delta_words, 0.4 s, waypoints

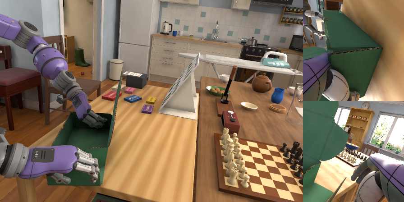R -137 375 423, 35 86 37, 89 -43 16, 50, tips 15 16 124, 21 80 125, 4 82 125, -13 82 122. L -158 418 771, 78 60 19, -18 -8 98, 5, tips 12 -36 123, 21 -57 124, 4 -56 124, -13 -56 122. Base. Camera 1230, 4 36 93, 99 -11 0

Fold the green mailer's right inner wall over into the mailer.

R left 6 down 56 away 7 tipaway 8 cw 18 open 2t500497500i500500500m500498500r500499500 L right 1 down 5 away 1 tipright 1 close 5t502489496i500502499m501504498r500502499 B500500500
